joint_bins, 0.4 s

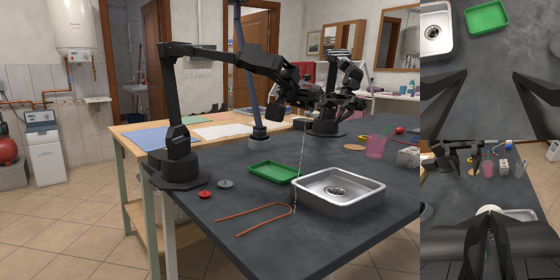R joints 22 -7 107 52 63 100, 369 -191 1071, 6 78 -63, 100 -9 -2, 2. L joints 49 11 93 30 59 108, 300 56 987, -11 -52 -85, -95 31 -6, 66. Camera 806 -903 1207, -77 58 -28, 61 79 -2

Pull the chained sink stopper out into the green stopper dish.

140 90 124 117 153 167 0 128 128 128 128 128 128 255
